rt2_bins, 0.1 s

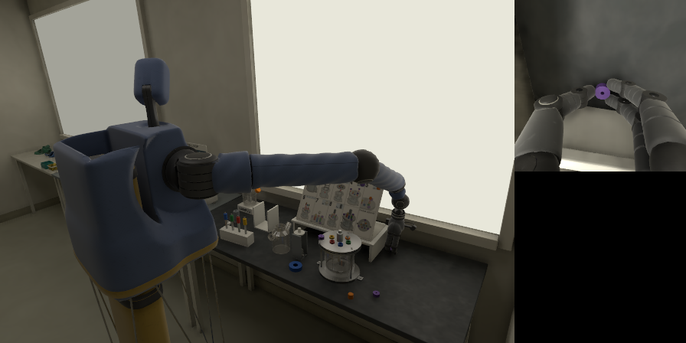R 966 -480 24, 5 9 -100, -98 -21 -6, 17, tips 0 -19 176, 15 20 177, -15 20 178. Base. Camera -448 -1109 954, 63 71 -33, 73 -68 -6

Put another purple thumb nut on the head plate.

0 128 128 135 128 128 128 254 128 128 128 128 128 128 128 128 128 128 128 128
